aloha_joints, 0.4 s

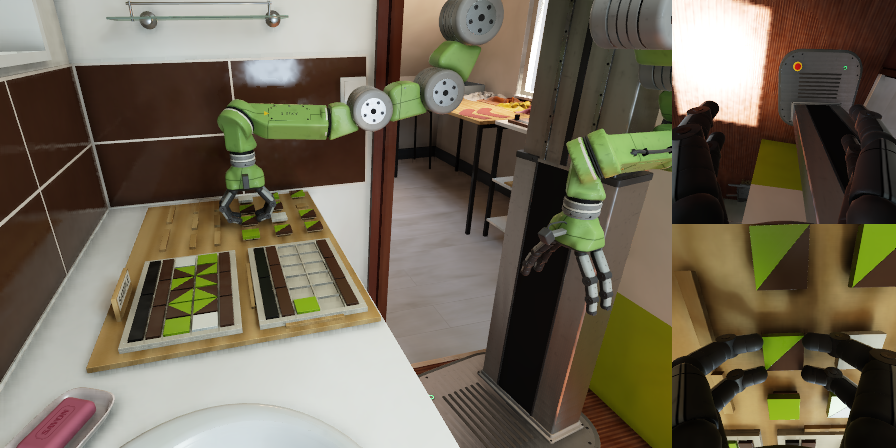R joints 15 23 43 28 142 115 -43, 603 -337 23, 0 0 -100, -99 17 0, 34, tips 18 -26 130, 18 24 130, -18 25 130, -18 -25 130. L joints 2 -62 8 148 142 115 -131, 126 199 6, 0 0 -100, 0 -100 0, 126, tips 18 74 147, 18 -74 147, -18 -74 147, -18 74 147. Torso joints 730. Base. Camera 804 660 456, -37 -83 -41, -91 41 -2
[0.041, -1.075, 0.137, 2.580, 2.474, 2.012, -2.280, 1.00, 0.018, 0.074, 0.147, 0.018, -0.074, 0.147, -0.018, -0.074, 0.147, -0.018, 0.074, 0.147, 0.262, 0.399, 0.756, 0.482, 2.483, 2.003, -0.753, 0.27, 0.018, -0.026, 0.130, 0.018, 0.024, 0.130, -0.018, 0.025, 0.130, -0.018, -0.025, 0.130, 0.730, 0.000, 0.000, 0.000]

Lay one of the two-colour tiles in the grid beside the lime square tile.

[0.048, -1.078, 0.140, 2.577, 2.475, 2.009, -2.285, 1.00, 0.018, 0.074, 0.147, 0.018, -0.074, 0.147, -0.018, -0.074, 0.147, -0.018, 0.074, 0.147, 0.228, 0.355, 0.857, 0.476, 2.441, 2.082, -0.683, 0.15, 0.018, -0.023, 0.129, 0.018, 0.018, 0.128, -0.018, 0.019, 0.128, -0.018, -0.019, 0.128, 0.730, 0.000, 0.000, 0.000]
